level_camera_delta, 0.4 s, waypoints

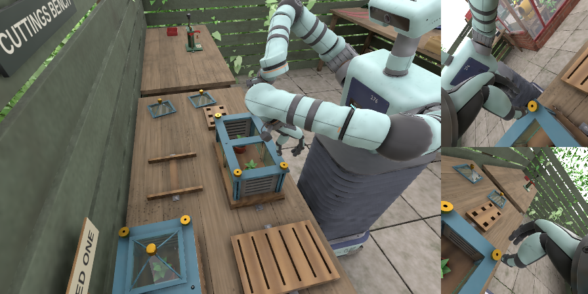R 130 468 760, 0 100 0, -21 0 98, 30, tips 12 18 104, 20 60 106, 5 61 105. L 194 468 466, 0 100 0, -100 0 -9, 30, tips 13 -18 105, 20 -61 105, 5 -60 105. Base. Camera 690, -1 69 72, 100 1 0

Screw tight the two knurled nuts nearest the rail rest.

R501500499500393500501t500499500i500500500m500500500 L501501499500400500499t500500500i500500500m500500500 B500500500
